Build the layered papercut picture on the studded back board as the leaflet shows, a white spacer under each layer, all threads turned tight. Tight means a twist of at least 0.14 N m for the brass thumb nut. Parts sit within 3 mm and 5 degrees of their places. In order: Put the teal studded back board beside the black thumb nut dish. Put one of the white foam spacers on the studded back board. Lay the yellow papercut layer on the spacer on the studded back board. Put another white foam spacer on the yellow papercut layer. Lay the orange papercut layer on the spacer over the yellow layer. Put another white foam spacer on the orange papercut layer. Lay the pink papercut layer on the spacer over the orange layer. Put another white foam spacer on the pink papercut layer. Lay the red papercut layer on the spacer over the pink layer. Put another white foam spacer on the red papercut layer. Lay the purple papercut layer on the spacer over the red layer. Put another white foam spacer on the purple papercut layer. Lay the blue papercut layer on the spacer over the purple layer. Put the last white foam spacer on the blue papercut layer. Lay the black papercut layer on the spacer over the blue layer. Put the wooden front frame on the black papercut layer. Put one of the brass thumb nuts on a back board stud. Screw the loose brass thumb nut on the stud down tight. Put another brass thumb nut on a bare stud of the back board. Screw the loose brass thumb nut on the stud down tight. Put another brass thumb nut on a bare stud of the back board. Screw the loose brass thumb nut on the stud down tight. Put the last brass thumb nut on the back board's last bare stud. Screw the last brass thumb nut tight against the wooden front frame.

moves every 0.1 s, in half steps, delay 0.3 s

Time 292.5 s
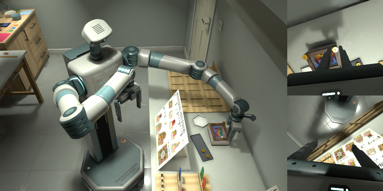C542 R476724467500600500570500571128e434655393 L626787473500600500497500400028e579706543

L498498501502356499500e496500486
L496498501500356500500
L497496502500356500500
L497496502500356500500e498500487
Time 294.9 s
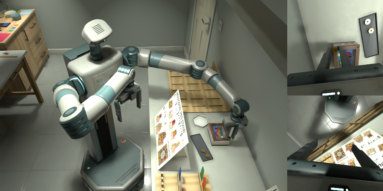C542 R477724466500600500570500571128e434655393 L626787472500600500401500489028e579705542

hold
hold
L496498501500546500484
L497498499500592500500
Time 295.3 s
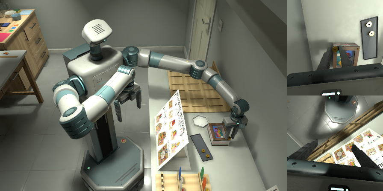C542 R477724467500600500570500571128e434656393 L626788473499600500401499485028e579705543

L497498499500630500500e496502486
L497498499500640500500
L496498501500642500500
L496498501500644500500
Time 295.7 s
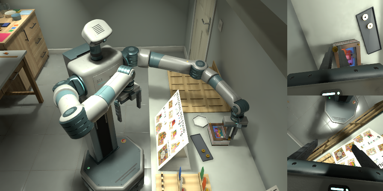C542 R477724467500600500570500571128e434656393 L626788473499600500403499525019e579706543

L496498501499644498490e500504493
L496498501499644498500
L497498502500644500500
L497498502500644500500e496504491
